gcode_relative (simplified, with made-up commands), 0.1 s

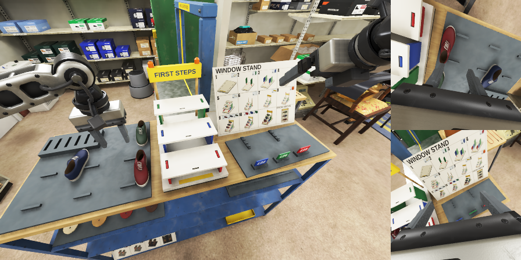R 466 -283 1182, 68 1 -74, 0 -100 -1, 110. L 406 247 1019, 0 1 -100, -34 94 1, 54. Base. Camera 122 0 1338, 72 0 -69, 1 -100 0

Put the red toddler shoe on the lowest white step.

T1 G91 G1 X0.5 Y0.5 Z0.0
T2 G91 G1 X-0.5 Y0.4 Z0.0 A0.0 B0.0 C0.0 S53.3
M100 (base) 0.0 0.0 -1.6
